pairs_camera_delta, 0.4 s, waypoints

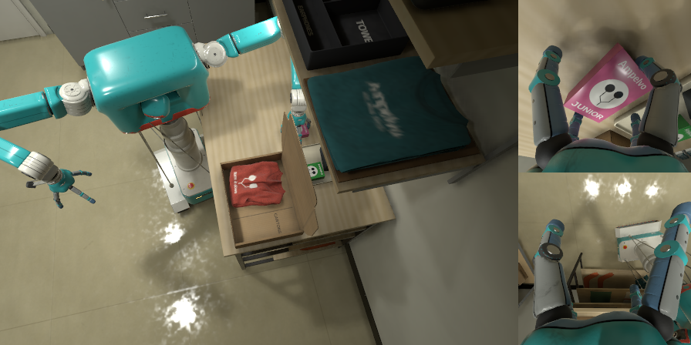R -679 63 1124, -1 39 92, 51 -79 34, 126, tips 0 -73 123, 95 0 109, 0 73 123, -96 0 109. L 165 -197 1391, 2 46 89, 97 -21 9, 104, tips 0 60 123, 75 0 122, 0 -57 123, -75 0 122. Base. Camera 1226, 0 -39 -92

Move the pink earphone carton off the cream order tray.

R: position x=+0 y=+0 z=+0 thumb thumb_x=+0 thumb_y=+1 thumb_z=+0 index index_x=+1 index_y=+0 index_z=-1 middle middle_x=+0 middle_y=+0 middle_z=+1 ring ring_x=-1 ring_y=+0 ring_z=-1 | L: position x=+0 y=+0 z=+0 grip=+23 thumb thumb_x=+0 thumb_y=+13 thumb_z=+0 index index_x=-2 index_y=+0 index_z=+1 middle middle_x=+0 middle_y=-14 middle_z=+0 ring ring_x=+2 ring_y=+0 ring_z=+1 | base forward=+0 left=+0 turn_left=+0.0
